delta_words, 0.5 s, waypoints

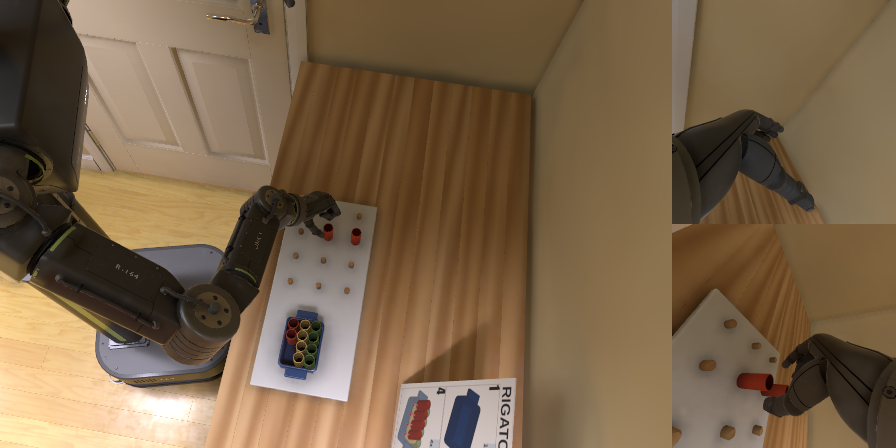R 4 1087 504, 44 86 -25, 53 -3 85, 30, tips 12 10 105, 12 69 105, 5 36 63, -8 33 55, -17 33 50. L -36 635 703, 79 34 -50, -46 -19 -87, 81, tips 13 10 103, 18 -89 104, 3 -89 105, -11 -90 102, -24 -88 86. Camera 1165, 2 91 42, 100 -2 0

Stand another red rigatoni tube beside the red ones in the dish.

R near 2 open 1t500500500m500500500r500500499l500500501 L right 0 tipaway 0
